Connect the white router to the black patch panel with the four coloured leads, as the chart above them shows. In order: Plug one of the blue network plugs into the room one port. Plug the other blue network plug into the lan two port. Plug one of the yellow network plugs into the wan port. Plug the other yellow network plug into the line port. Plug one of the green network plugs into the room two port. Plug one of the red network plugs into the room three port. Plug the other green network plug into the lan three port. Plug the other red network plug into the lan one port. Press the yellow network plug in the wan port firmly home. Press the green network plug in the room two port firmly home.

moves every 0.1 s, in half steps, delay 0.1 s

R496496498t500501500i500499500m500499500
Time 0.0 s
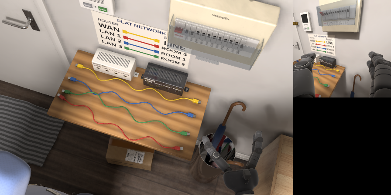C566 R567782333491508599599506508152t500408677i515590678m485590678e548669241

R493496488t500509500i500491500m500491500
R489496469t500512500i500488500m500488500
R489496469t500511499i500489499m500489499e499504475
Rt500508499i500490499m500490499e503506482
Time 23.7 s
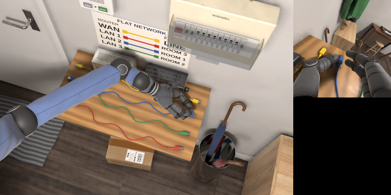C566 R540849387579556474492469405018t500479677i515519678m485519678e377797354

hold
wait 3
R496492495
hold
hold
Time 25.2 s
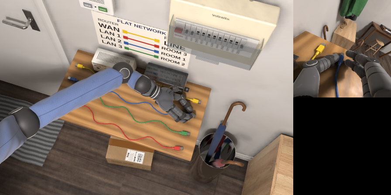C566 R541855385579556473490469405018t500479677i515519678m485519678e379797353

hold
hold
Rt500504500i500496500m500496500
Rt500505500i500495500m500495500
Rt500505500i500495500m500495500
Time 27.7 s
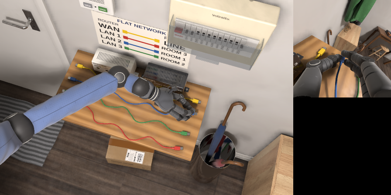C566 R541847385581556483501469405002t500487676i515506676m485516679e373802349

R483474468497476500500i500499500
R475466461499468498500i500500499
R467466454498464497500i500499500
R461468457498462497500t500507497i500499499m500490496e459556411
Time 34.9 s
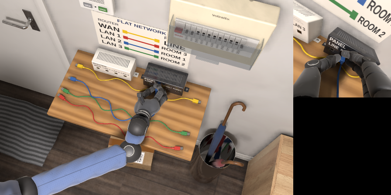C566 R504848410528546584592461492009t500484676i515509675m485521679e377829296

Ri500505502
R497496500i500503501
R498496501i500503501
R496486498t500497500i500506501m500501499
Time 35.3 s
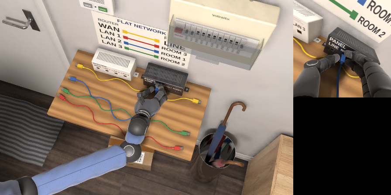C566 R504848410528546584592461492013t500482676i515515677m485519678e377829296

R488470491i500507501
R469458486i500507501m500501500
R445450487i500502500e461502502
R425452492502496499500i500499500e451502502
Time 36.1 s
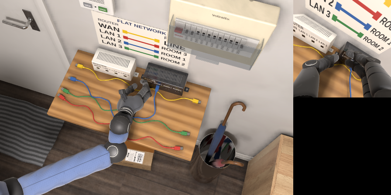C566 R484835409523546585592460497019t500479676i515520678m485520678e365830294

R438490505496460501500e606506438
R438492505496460501500e622502419
R436492506497460502500e628492416
R435494507497460502500e629482425
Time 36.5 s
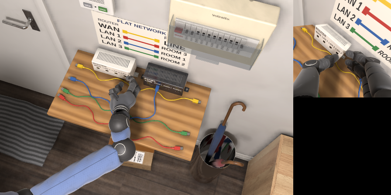C566 R469833411501549587589460522018t500479676i515520678m485520678e382832282

R436496509497460502500e628474434
R435498510498460501500e627466445
R436500512498460501500e625460459
R437500511497462502500e623452473
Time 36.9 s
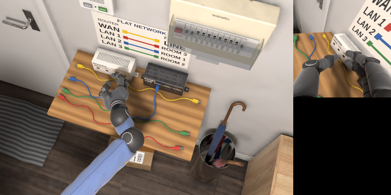C566 R455832414477551583580461546018t500479676i515520678m485520678e408827267

R437500511497462502500e620444485
R437504513498460501500e616438499
R438506515498460501500e611434513
R438506515496462501500e605430525
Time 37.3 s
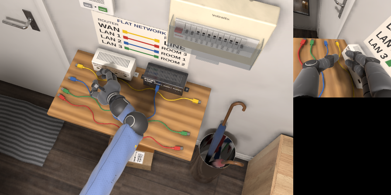C566 R440833417455553572564463568018t500479676i515520678m485520678e432816263

R439508517496462501500e599426537
R438510518498462501500e592424550
R441514518498462501500e580422564
R443518518497464500500e568422579
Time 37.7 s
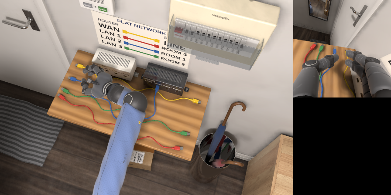C566 R426836421436554555542465584018t500479676i515520678m485520678e453802270

R447520520496466501500e555426591
R455524520497468500500e539434596
R466526519497472500500e524444593
R479522516497478500500e513456579
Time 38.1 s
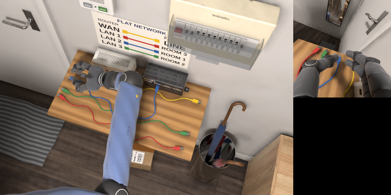C566 R414842425424555535519468593018t500479676i515520678m485520678e464787288

R490518510499488498500e506470554
R496512505e505480529
R498506501e506484518
Re507488512
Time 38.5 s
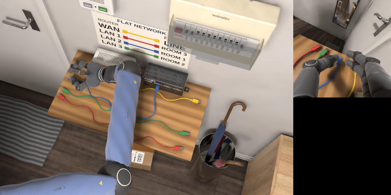C566 R411847428421556526510469595018t500479676i515520678m485520678e466780298

R499498498500500500500
hold
hold
hold
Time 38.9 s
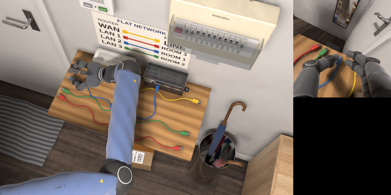C566 R411847428421555526510469595018t500479676i515520678m485520678e467778299

R490520497e506490511
R485542497502498499500e502490516
R489536499
R494522499
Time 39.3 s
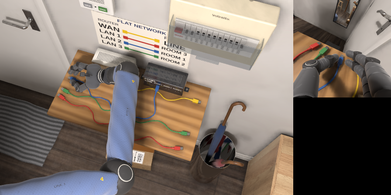C566 R410852428421556526509469595018t500479676i515520678m485520678e468777300

R498514497
R498506497
R498504497
Rt500499501
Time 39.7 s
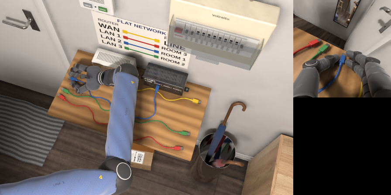C566 R409856428421555526509468595017t500480676i515520678m485520678e466778301

Rt500502501i500495500m500495500
hold
Rt500503501i500495500m500495500
Rt500503501i500495500m500494500
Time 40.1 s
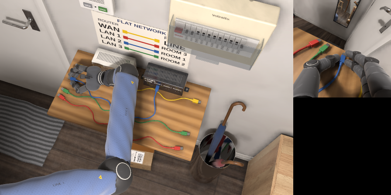C566 R409856428421555526509469595012t500482676i515516678m485517678e466778301

Rt500504500i500495500
R499504496499500498500t500499500i500495500m500499500
Rt500499500i500495500
R498504497t500504498i500498499m500495498
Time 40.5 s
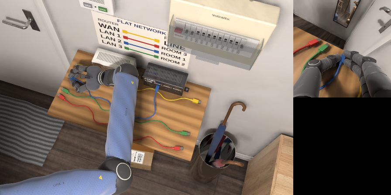C566 R409856428421555526508468594007t500484677i515511678m485516679e467778301

Rt500510497i500496498m500491497
Rt500514495i500493496m500487496
R499496496t500513495
R498484497t500511495i500495497m500486495
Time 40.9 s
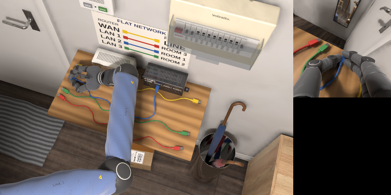C566 R409856428421556526508468594001t500488676i515506676m485516679e466778301

R496468495499508498500t500510496i500497499m500483494
R495454491500520500500t500505498i500500501m500486495
R496458488500522500500t500504498i500502501m500487495
Rt500503499m500489496
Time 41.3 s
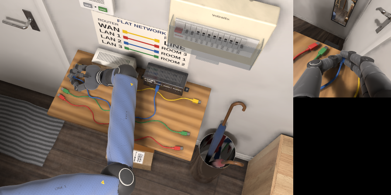C566 R409851428423556531515469594000t500488676i515503675m485517679e469778294

Ri500502501
R498498501i500502501
R497498500501500502500
R498496497m500491497
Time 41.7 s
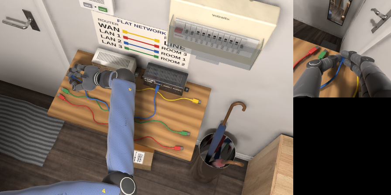C566 R409848427425556535520469593001t500487676i515505676m485516679e470779290

hold
hold
hold
R498488494499510498500
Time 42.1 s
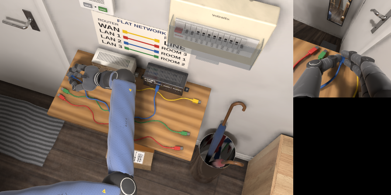C566 R409848427425556535520468593002t500487676i515506676m485516679e470779290

R499476488500520497500
R501464479502528496500m500490496e521494423
R505460474502534496500e524490410
R511462471503536498500t500507497i500498499m500489496
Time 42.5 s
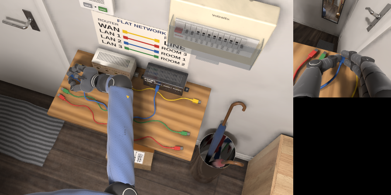C566 R410843425433558547534468588002t500487676i515506676m485516679e474778274

R516468472505536496500t500508497m500488496
R523472474504536495500t500509496i500497498m500487495
R526476475502536496500t500510495i500497498m500486494
R528480474503536498500t500511495i500496499m500485494
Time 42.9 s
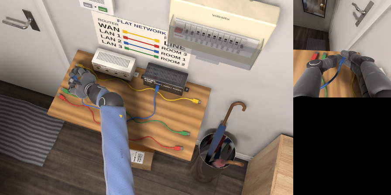C566 R414837420448559562553465578000t500487676i515504675m485516679e475778260

R530484474505538496500i500497499
R534488476504538495500m500484494
R534492479504536495500
R534496481504536495500
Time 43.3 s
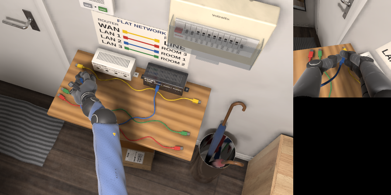C566 R422834415469559575571462560000t500488676i515502675m485516679e472781245

R535500483501538494500
R537502486501538494500e465532464
R537504489504536495500
R537506492504536495500
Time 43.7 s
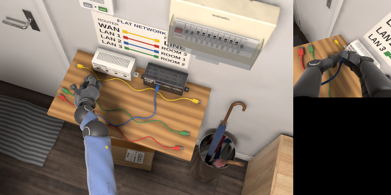C566 R431834412492559580583459538000t500488676i515502674m485516679e465787235

R536508495502538493500
R534512499502538493500
R534516504502536493500e442552507
R536524510501534494500e452546520
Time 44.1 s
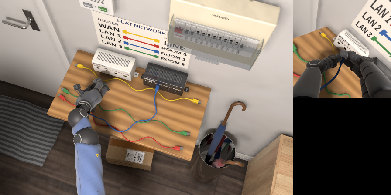C566 R441836411516557580589456513000t500488676i515502674m485516679e454798231

R537530519502528496500
R535532529502516496500
R530532535
R519526528
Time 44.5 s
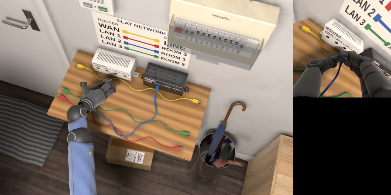C566 R450842415533556576589454496000t500488676i515502674m485516679e446805237

R508514519
R502506509t500508497i500501500m500485494
R500500503t500504499i500503501m500488495
Rt500502500i500504502m500489496
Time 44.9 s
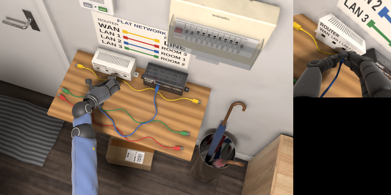C566 R453847420534556576588453496000t500488676i515502675m485516679e444807241

R497496500500502500500t500503499
Rm500490496
Rt500505498
hold
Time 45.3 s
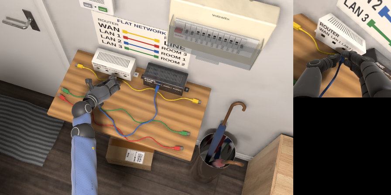C566 R453847420534556575588453495002t500486677i515506676m485515679e444808242

hold
R498500507502496506500e505496504
R498504517503492513500
R501502517t500506498
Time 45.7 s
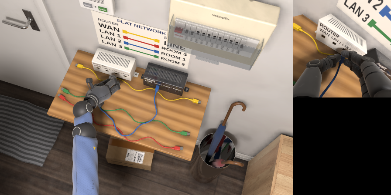C566 R453847422531556577590456496002t500486677i515506676m485515679e444807242

R503498513t500507497i500499499m500489496
R500496510t500506497m500490496
R501496507t500505498i500501500m500491496
R501496507
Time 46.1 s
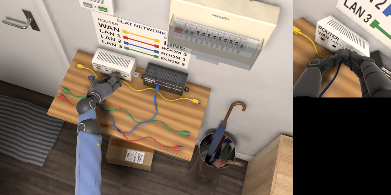C566 R453848425528557577591458497001t500486677i515505676m485515679e444808245

R501496507
hold
R500496500
Rt500507498i500499500m500490497
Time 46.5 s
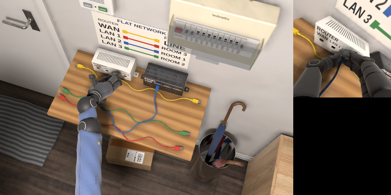C566 R454848426528557577591458497002t500486677i515506676m485515678e444808246

Rt500506498m500491497
Rt500507497i500498499m500490496
Rt500510496i500496499m500487495
Rt500518492i500491496m500481492
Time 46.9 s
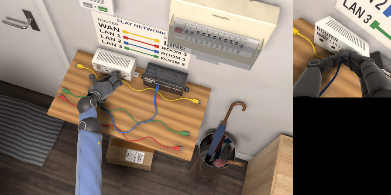C566 R454848426528557577591458497001t500486677i515504676m485515678e444808246

R498498501t500525487i500486493m500475488
R500498503t500525486i500488493m500474487
R499498506t500525487i500489494m500473487
R500498510507500499500m500472487
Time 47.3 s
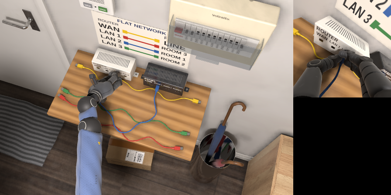C566 R454848426528557577591458497000t500489675i515499673m485515678e444808246

R503500513515500496500t500524488i500491495
R504502515525500490500e487510490
R505502516531500488500e479514489
R504500515524500492500
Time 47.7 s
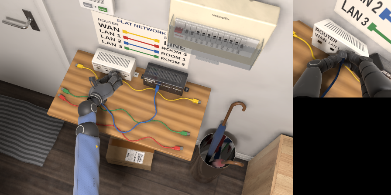C566 R455849428530546584589455492000t500489676i515498673m485515678e442809245

R501498507
R498496497t500526486m500475489
R496496488
R496496488
